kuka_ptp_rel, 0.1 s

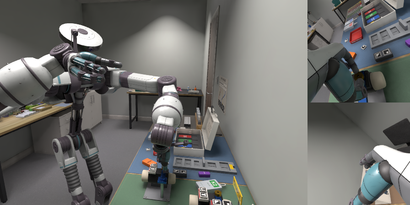R joints 73 65 -28 136 -150 85 -33, 669 -311 594, 87 46 -18, 44 -89 -13, 119, tips 21 -14 152, 30 130 154, 6 130 155. L joints 104 10 -107 74 103 -108 -164, 670 -4 102, 0 0 -100, 67 -74 0, 9, tips 28 -37 133, 26 -77 135, 9 -56 79. Torso joints 521. Base. Camera 1140 -712 626, -58 78 -22, 80 60 0

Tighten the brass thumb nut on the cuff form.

L: PTP_REL {A1 0.05, A2 0.04, A3 0.00, A4 0.20, A5 -0.22, A6 0.02, A7 -0.40}
L: GRIP(0.0)
